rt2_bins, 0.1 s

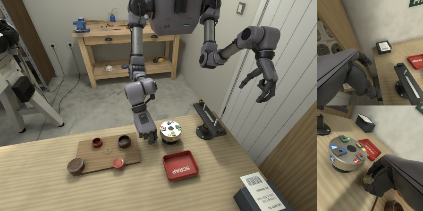R 584 -295 33, 0 1 -100, 98 22 1, 21, tips 15 29 124, 22 66 125, 5 65 124, -12 42 56, -28 39 51. L 624 130 234, -1 -38 -92, -98 -18 9, 79, tips 15 1 125, 25 -92 127, 5 -94 125, -11 -40 66, -27 -38 60. Base. Camera 1016 -390 600, -73 22 -65, 28 96 2

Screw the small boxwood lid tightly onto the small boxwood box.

0 128 128 128 128 128 101 237 128 128 128 128 128 128 128 128 128 128 128 128 128 128 128 128 119 135 106 136 137 86 128 126 128 128 131 128 128 131 128 128 128 128 128 128 128 128 128 128
